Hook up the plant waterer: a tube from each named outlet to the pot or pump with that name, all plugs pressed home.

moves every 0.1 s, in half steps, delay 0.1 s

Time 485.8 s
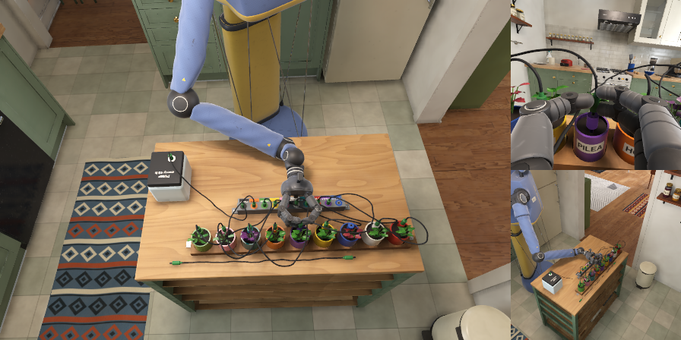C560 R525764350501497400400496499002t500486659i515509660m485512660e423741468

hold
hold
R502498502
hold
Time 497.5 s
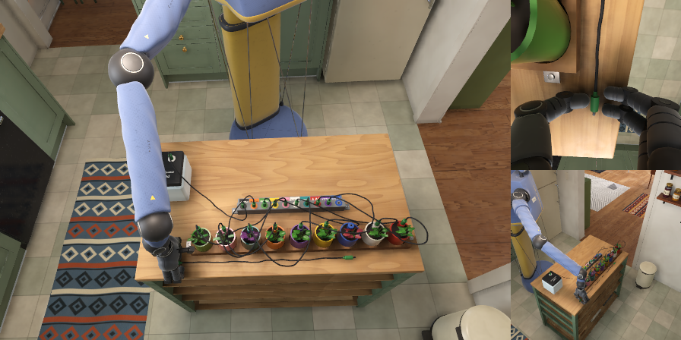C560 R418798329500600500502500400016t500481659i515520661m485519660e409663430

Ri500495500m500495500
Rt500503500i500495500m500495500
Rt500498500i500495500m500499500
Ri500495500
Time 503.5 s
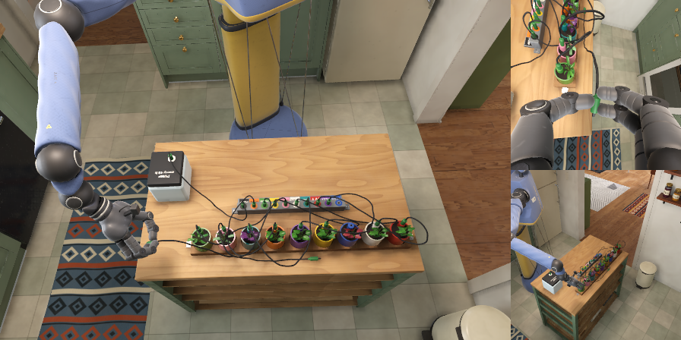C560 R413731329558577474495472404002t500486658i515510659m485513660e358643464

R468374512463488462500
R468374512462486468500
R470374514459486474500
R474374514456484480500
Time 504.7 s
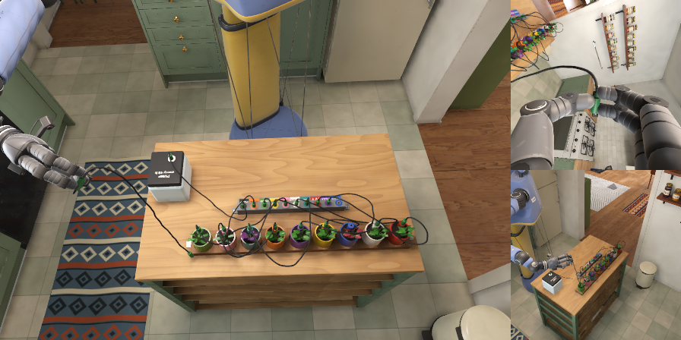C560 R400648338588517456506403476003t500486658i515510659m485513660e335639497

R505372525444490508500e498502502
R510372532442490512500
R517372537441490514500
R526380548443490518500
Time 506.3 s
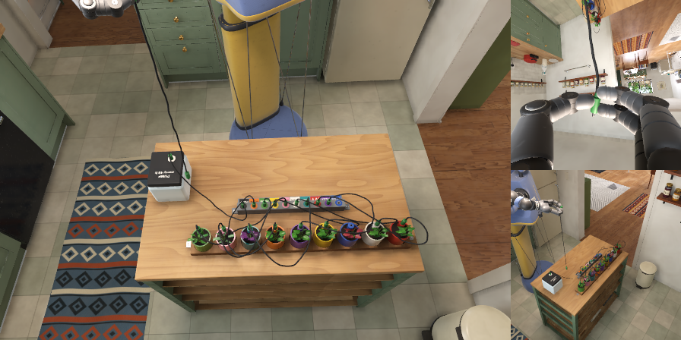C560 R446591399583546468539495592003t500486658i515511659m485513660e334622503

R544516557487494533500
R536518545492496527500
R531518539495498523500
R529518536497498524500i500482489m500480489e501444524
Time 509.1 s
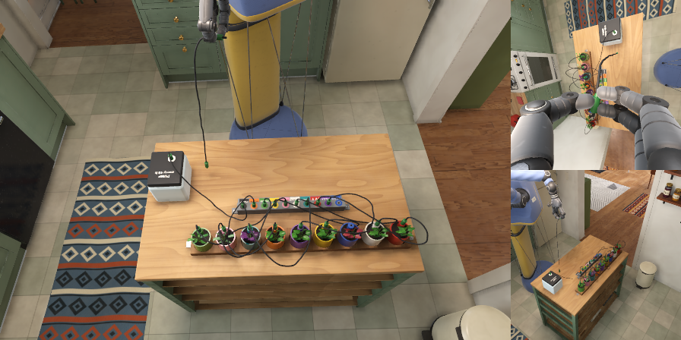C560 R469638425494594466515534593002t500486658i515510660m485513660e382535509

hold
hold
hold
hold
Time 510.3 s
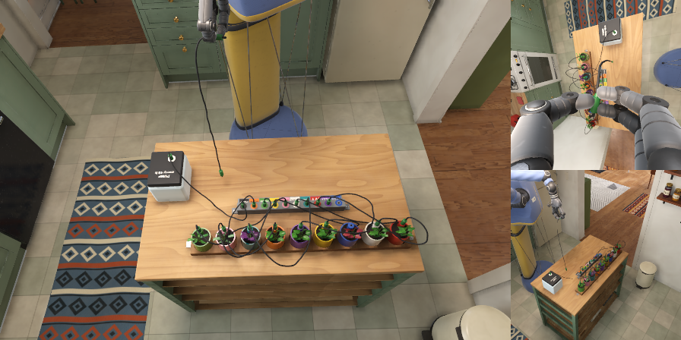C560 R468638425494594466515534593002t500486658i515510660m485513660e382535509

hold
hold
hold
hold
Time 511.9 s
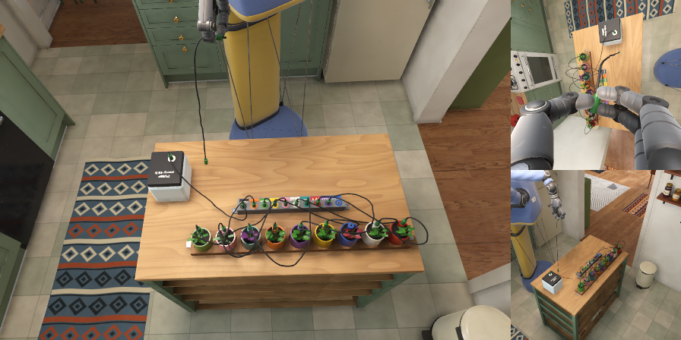C560 R468638425494594466515534593002t500486658i515510660m485513660e382535509

hold
hold
hold
R485514506497498504500
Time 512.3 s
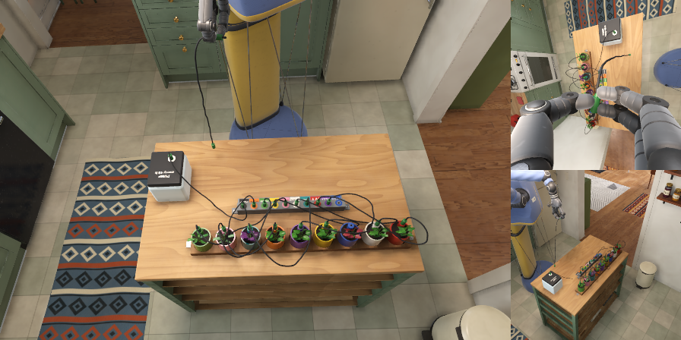C560 R468638425494594466515534593002t500486658i515510660m485513660e382535509

R473536508493494507500
R477558509487480504500
R493570507482464497500
R525566497481452491500e418588482
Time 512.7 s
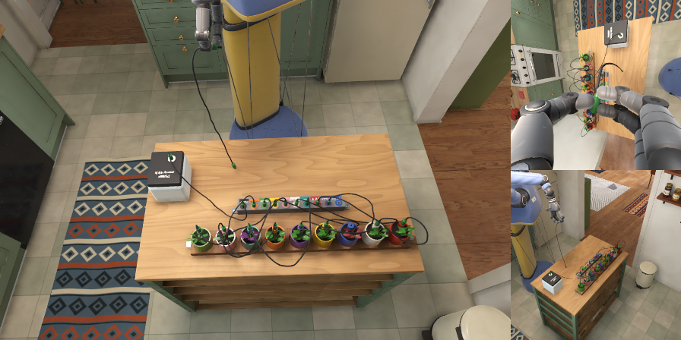C560 R464650425498591458501542591002t500486658i515510660m485513660e372545508

R556556488482446487500e424598469
R575546486482446485500e425616457
R583538487480448483500e424634453
R582532489478450483500
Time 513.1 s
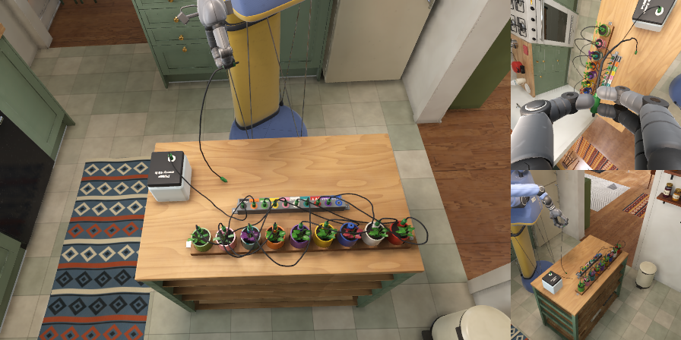C560 R482662421529582450469558576002t500486658i515510660m485513660e359566499

R576526493476456482500
R574522494475462480500
R574518494475466480500
R574516494475472480500
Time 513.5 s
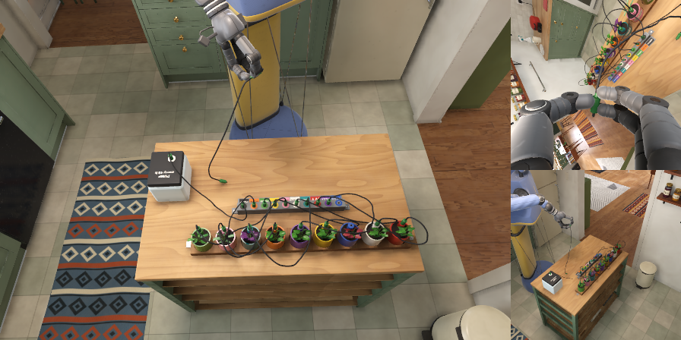C560 R496667419551569448459572556002t500486658i515510660m485513660e348595489

R574516492477478479500
R574516490477480479500
R574518490477482479500
R578522489481488475500
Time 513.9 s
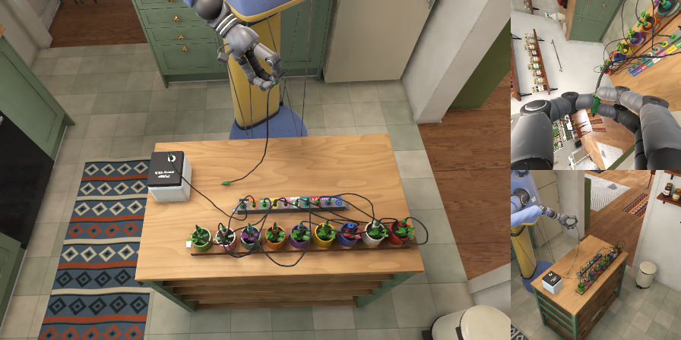C560 R510671416568551447464586536002t500486658i515510660m485513660e345631480

R583526487487492476500e516616470
R583534487489494476500e526598473
R583542487493498479500e532580470
R580554491497500481500e539580469
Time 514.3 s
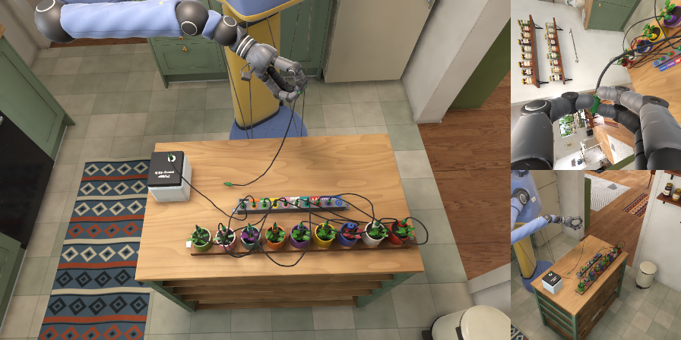C560 R529679413578534448478593528002t500486658i515510660m485513660e353660471

R582558491498500484500e543576468
R586568494500502486500e556578463
R587572496499502492500e565596467
R587576500498504498500e574612474
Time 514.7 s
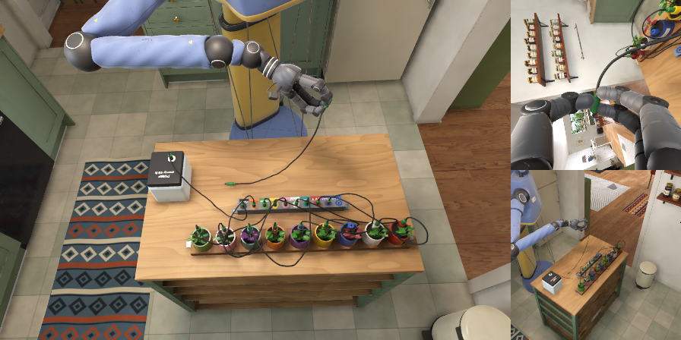C560 R548693411581526447487595527002t500486658i515510660m485513660e368681462

R585580500495506503500e581616481
R583586498492508513500
R579594495491508523500
R570600490487510533500
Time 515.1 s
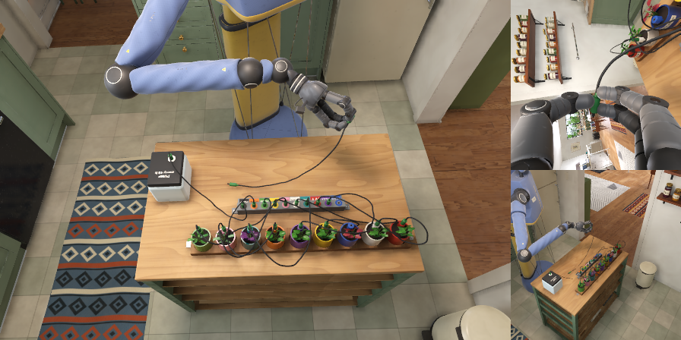C560 R567712410576530442479595523002t500486658i515510660m485513660e389706457

R563606485486512542500
R555610480485514550500
R550610477484514556500
R540610471485514565500
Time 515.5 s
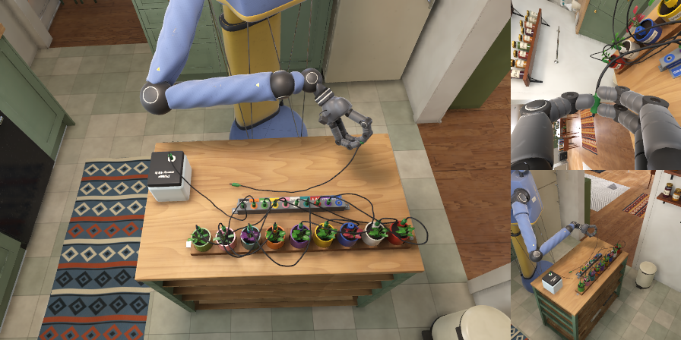C560 R580736405557546432449585515002t500486658i515510660m485513660e414720452

R529606464484516570500
R506594460482520572500
R486582458480522572500
R468570457476522569500
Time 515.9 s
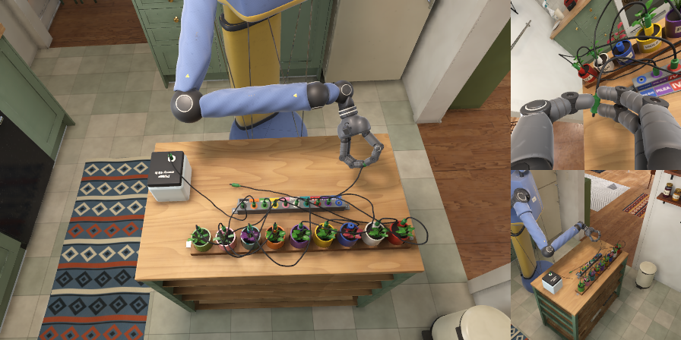C560 R582758396519556419414550514002t500486658i515510660m485513660e440716442

R453560459473522563500
R443552458467522560500
R441546459464522555500
R447544462461518547500
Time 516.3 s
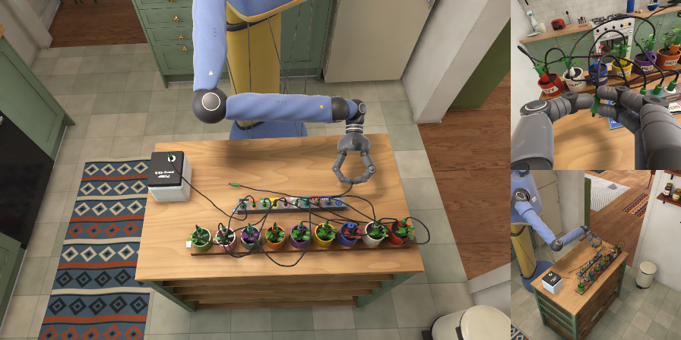C560 R571770386485535407403512520002t500486658i515510660m485513660e459706434

R456546466458512537500
R471534474465508521500
R482524481474504510500
R488512488485502504500t500522485m500480489
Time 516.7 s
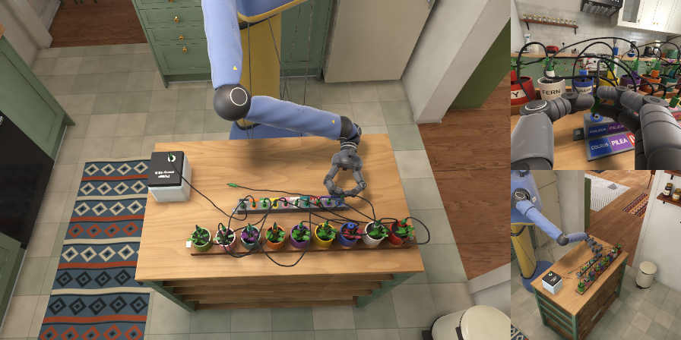C560 R565777380476506403403500524003t500486658i515510660m485513660e475701432

Rt500519488i500485491m500483491
R498498502500502500500t500516489i500487492m500485492
hold
hold
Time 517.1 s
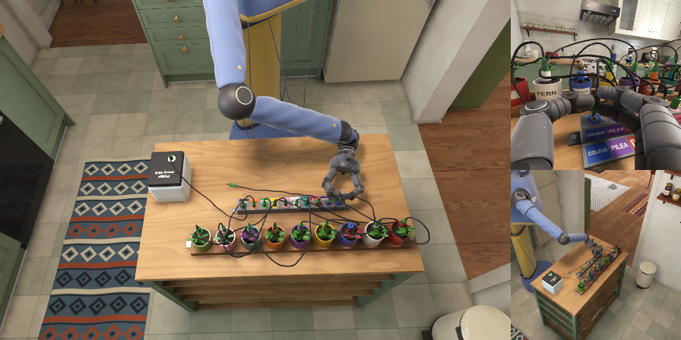C560 R564777379475503403403500525003t500486658i515511660m485513660e476701432

hold
R500498500500500502500
R498502498501500506500
R497504495501500510500
R496506497501500510500
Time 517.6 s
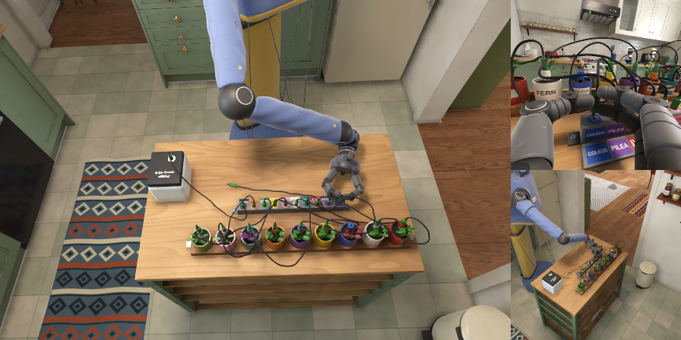C560 R563778378475503403403497525003t500486658i515511660m485513660e477702432

R500506500499500506500
R502508502
R502508502
R500508502t500517489i500486492m500484492
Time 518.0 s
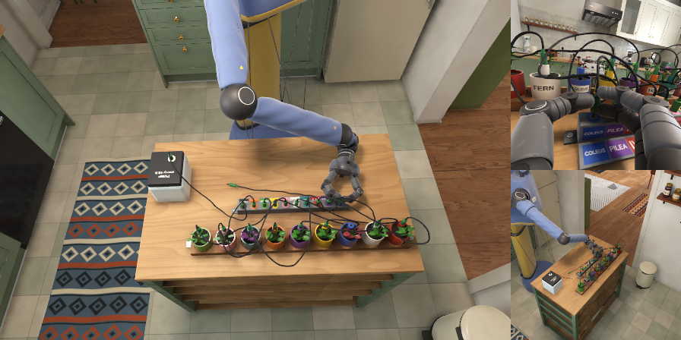C560 R563780378475501403403493525003t500486658i515511660m485513660e478702433

Rt500519487i500484490m500482490
Rt500521485i500482489m500480489
Rt500523484i500481488m500479488
hold
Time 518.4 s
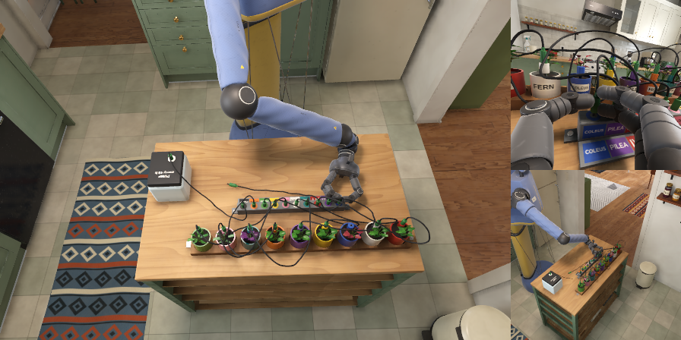C560 R563781378475501403403493525003t500486658i515511660m485513660e479703433

R499508504
R499520504
R501530506
R499532506
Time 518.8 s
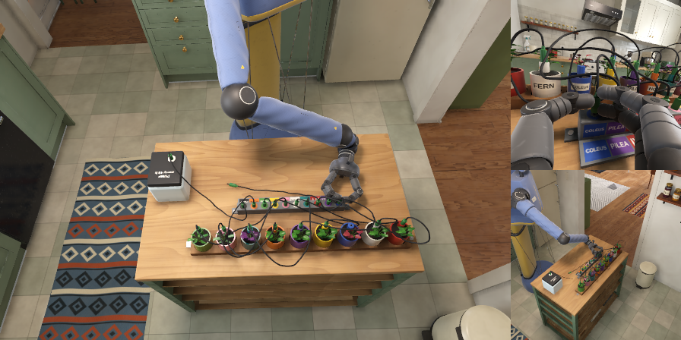C560 R564781378475501403403493525002t500487658i515511660m485513660e480703434

R499530504
hold
R498524502
R498512502
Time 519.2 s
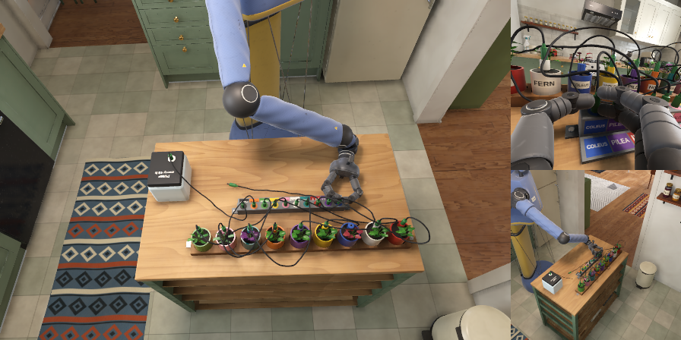C560 R564782378474501403404493525003t500487659i515511660m485513661e480704434

R497504504
R498502502
hold
hold
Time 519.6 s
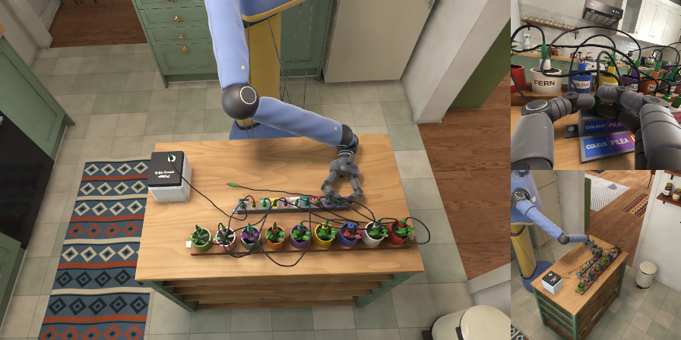C560 R564782378475502403403492525002t500487659i515511660m485513661e479704434

R501494504500500500500
hold
R499496504
hold
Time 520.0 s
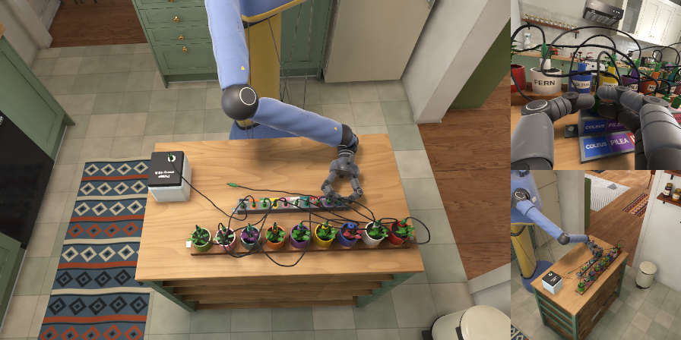C560 R564782378475502403403492525002t500487659i515511660m485513661e479704434

hold
R500500502t500516488i500488492m500485491
R498502502498500498500t500502496i500501497m500499496
Rt500491500i500510500m500508499
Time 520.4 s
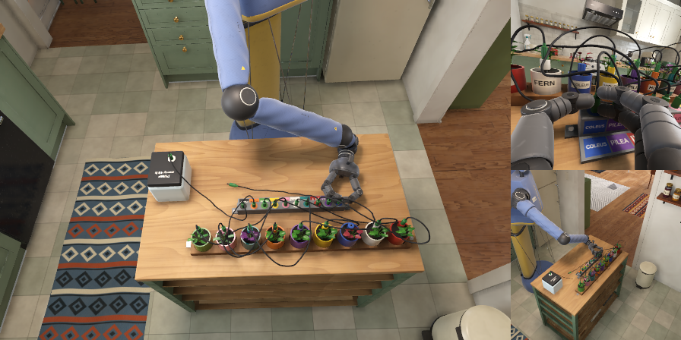C560 R564782378475501403403493525003t500486658i515511660m485513661e479704434

R500504502t500490500i500512500m500510499
Rt500489502i500512502m500510500
Rt500495501i500505501m500509501
Rt500499500m500509501
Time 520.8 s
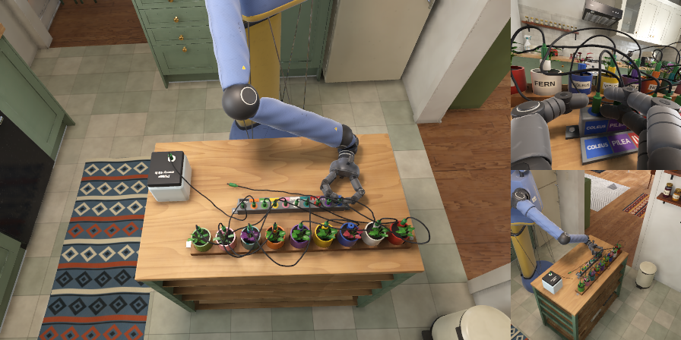C560 R564782378475501403403493525023t500475659i515523660m485519659e479704434

Rm500508502
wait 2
Rm500506502
R497502506m500505503
hold
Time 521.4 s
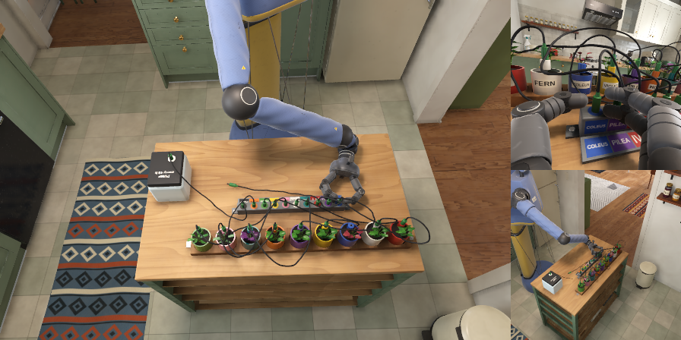C560 R564782378475502403403493525024t500476658i515523660m485523659e479704434

hold
hold
R503498525508490497500
R507490551517480492500m500503502
R509476578523474483500
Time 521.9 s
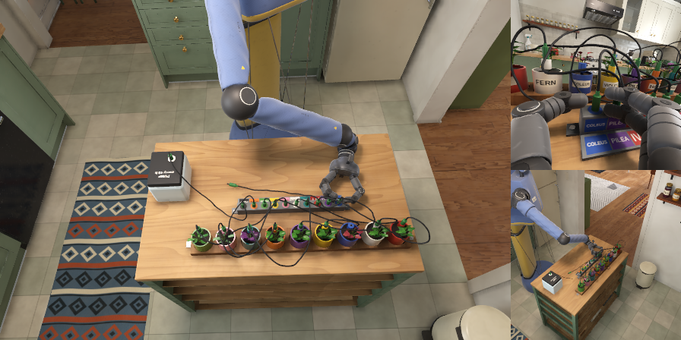C560 R564782381480506402402494520025t500476658i515522660m485526662e475701432

R511462590524474471500m500497499
R501462579529482454500m500496498
R487470561533492438500
R476478543536498432500
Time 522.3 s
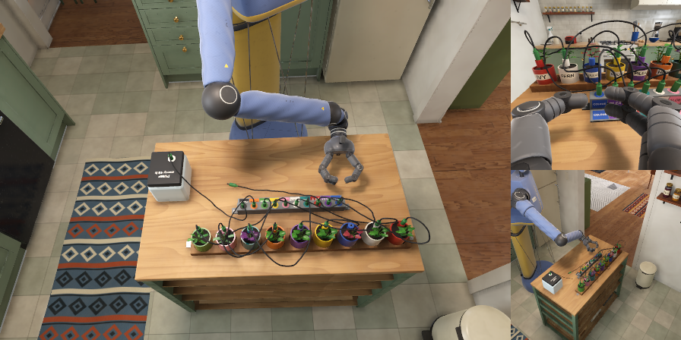C560 R565777398500528404402519506024t500476658i515522660m485524661e458693428

R469482532538504433500
R462486525540508435500m500499500
R455488520542510435500e363468515
R443486514543512435500e344476530
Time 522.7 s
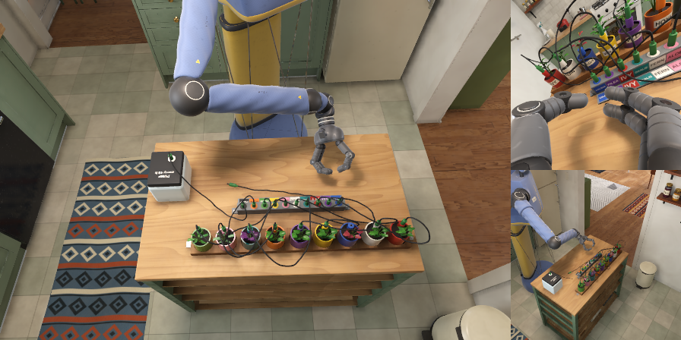C560 R559774405516550415423560521024t500476659i515522660m485523660e432686429

R434488513543514435500e338480544
R430488508542518435500
R429486504539524439500
R431488502538532443500
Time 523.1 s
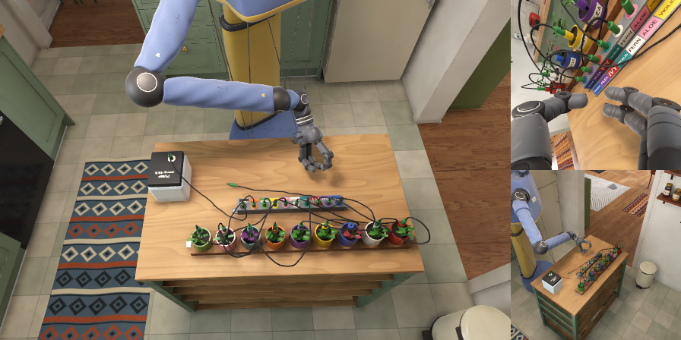C560 R544773407534563430462577551023t500476659i515522660m485522660e400683439

R431490500540538445500
R436492499541542451500
R437494499541546455500
R440496498540548457500
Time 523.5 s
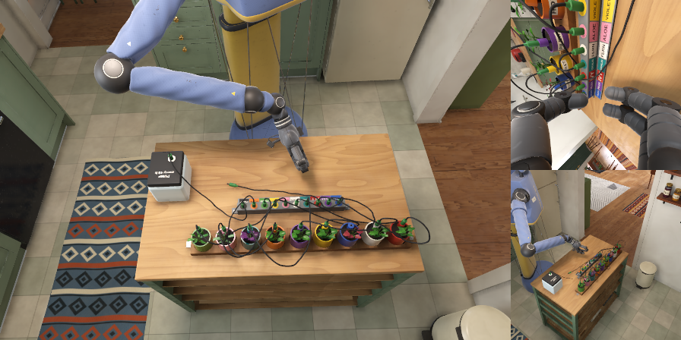C560 R530771407540568439511563577023t500476659i515522660m485522660e382679449

R442496498538550459500e452468527
R446494498538552463500
R448496499539554465500
R448498499539554467500
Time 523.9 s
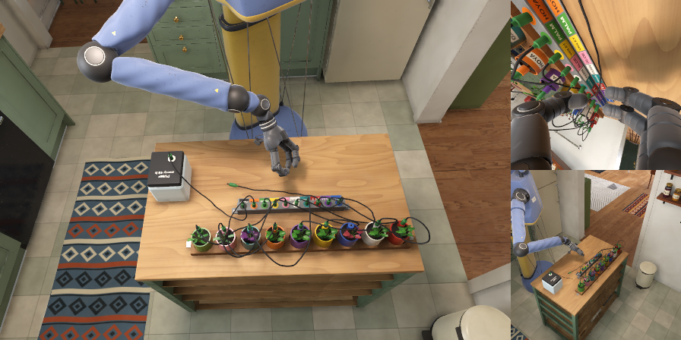C560 R517771406539573444556529578023t500476659i515522660m485522660e373673454

R450496497539556469500
R452498499536558471500
R452498497536560473500
R452498497536562475500
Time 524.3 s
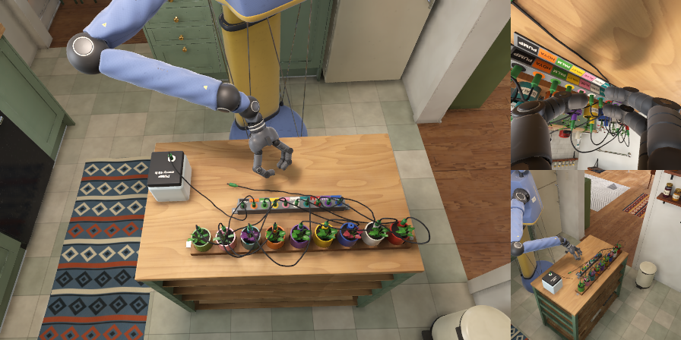C560 R506772406535579450587493549023t500476659i515522660m485522660e368669457

R454498498536564475500e487478506
R458500498534564476500
R458500498533564478500
R460500500533566480500
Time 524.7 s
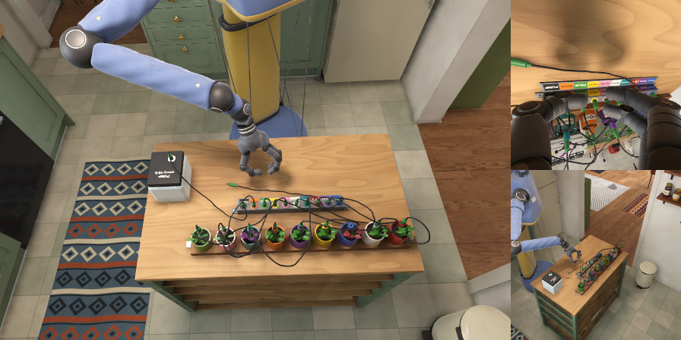C560 R494773405528586458594466492023t500476659i515522660m485522660e366665459

R460502498531568482500
R462504497531570484500
R464504499530570486500
R466504499528570488500
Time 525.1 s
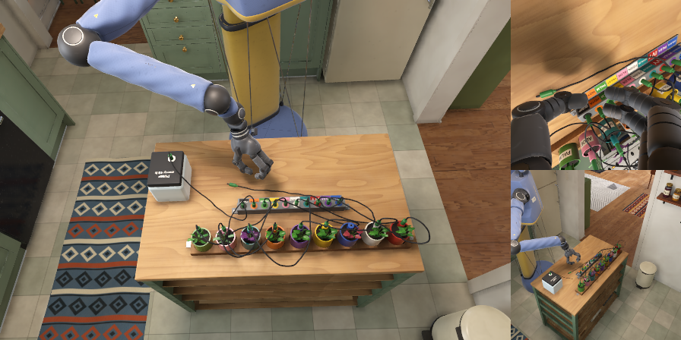C560 R486774404521591466574462445023t500476659i515522660m485522660e366665458

R468506497526572490500e514498488
R472510498525572493500
R474512498525570497500
R480520499522562501500
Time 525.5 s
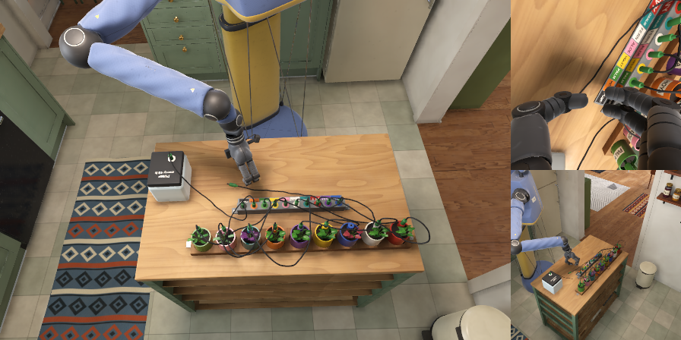C560 R479776403512596475531473409023t500476659i515522660m485522660e369665455

R488526498520552505500
R496526497515538508500
R502522498511522510500
R502512502505510507500
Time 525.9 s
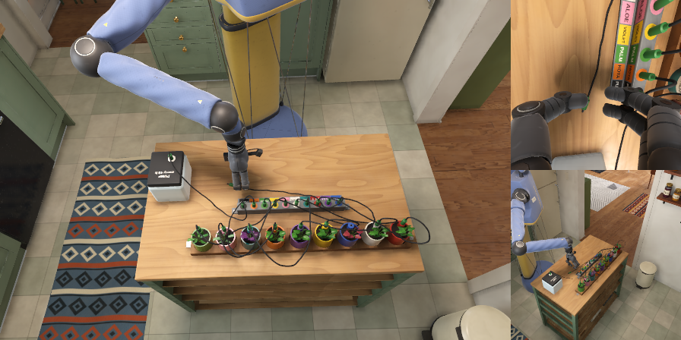C560 R476782402502599486498486401023t500476659i515522660m485522660e377671450

R499500504501504504500
hold
R502496502
hold
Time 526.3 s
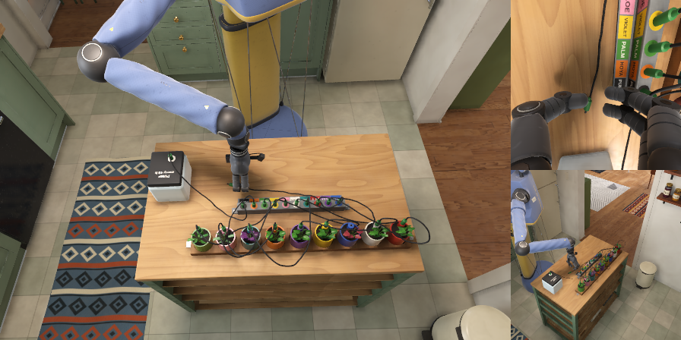C560 R476783403500599488495488401023t500476659i515522660m485522660e379671449

hold
R502498500
R502498500
hold
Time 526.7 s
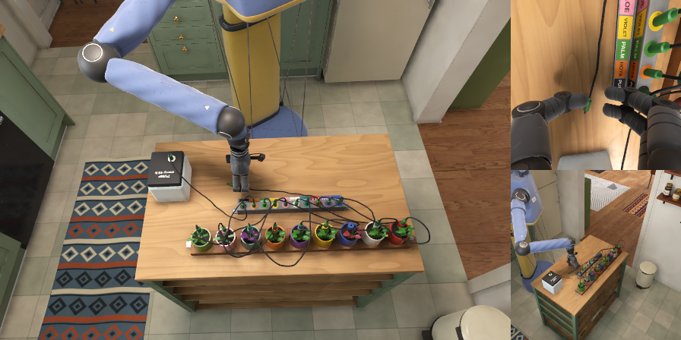C560 R476784402499599488495488401023t500476659i515522660m485522660e379672449

hold
R483510508506512499500
R466524511512524498500
R458528512515528496500
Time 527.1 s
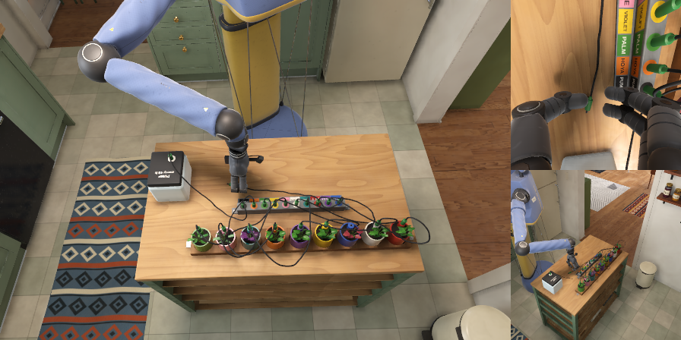C560 R471788403500600494484494402023t500476659i515522660m485522660e378672450

R460526511514528498500
R477514509508516499500
R493502505
R499496504500500500500
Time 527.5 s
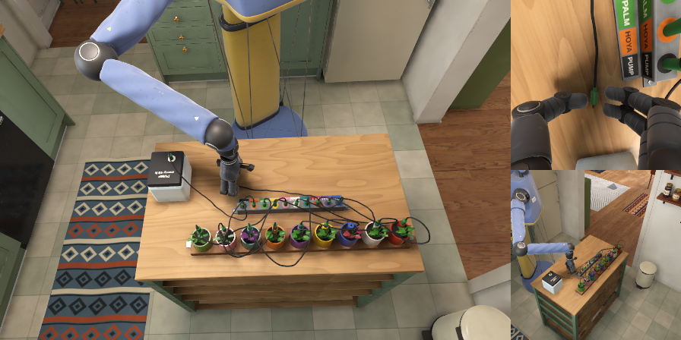C560 R467791404500600500474500404023t500476659i515522660m485522660e376672452

hold
R502496502
hold
R502504502
R501516504
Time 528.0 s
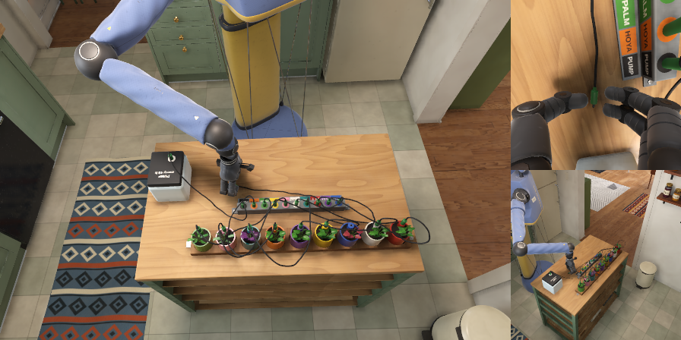C560 R467791404500600500474500404023t500476659i515522660m485522660e376672452

R499524504
R499526504
R501520504
R499510504e505500497
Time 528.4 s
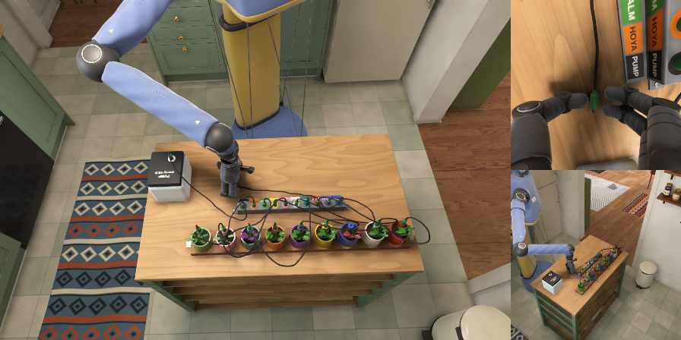C560 R467797405500600500474500403023t500476659i515522660m485522660e377675452

R500502502
hold
hold
Rt500504500i500496500m500496500
Ri500495500m500495500
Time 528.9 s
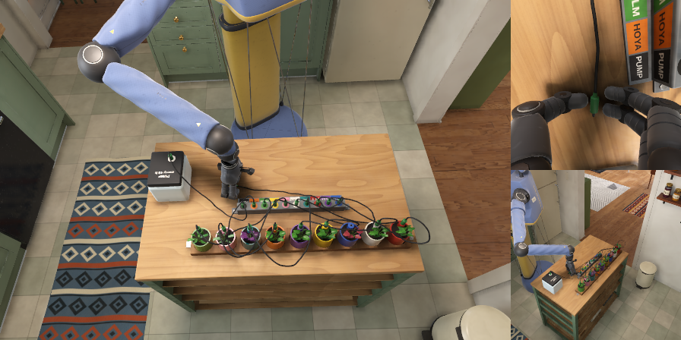C560 R467798405500600500474500403023t500476659i515522660m485522660e377674451

Rt500504500i500495500m500495500
Rt500503500i500495500m500495500
Rt500503500i500495500m500495500
Rt500503500i500495500m500495500
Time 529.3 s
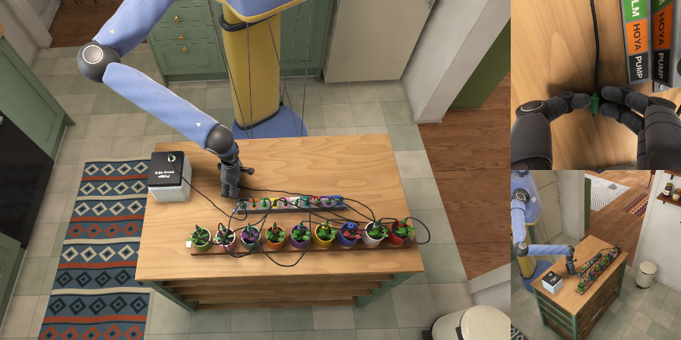C560 R467798405500600500474500403013t500481659i515517660m485516660e377674451

Rt500504500i500495500m500495500
Rt500499500i500495500m500500499
Ri500495500
Ri500494499m500501499
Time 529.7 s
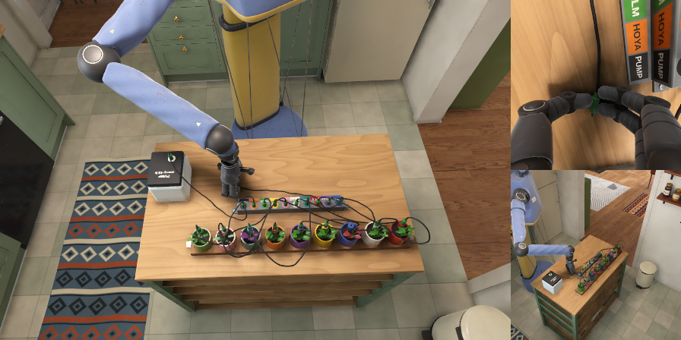C560 R467798405500600500474500403008t500482659i515511661m485514660e377674451

Rt500506497i500497497m500495498
Rt500515492i500491494m500488495
Rt500523486i500486489m500482490
Rt500523485i500483489m500481489
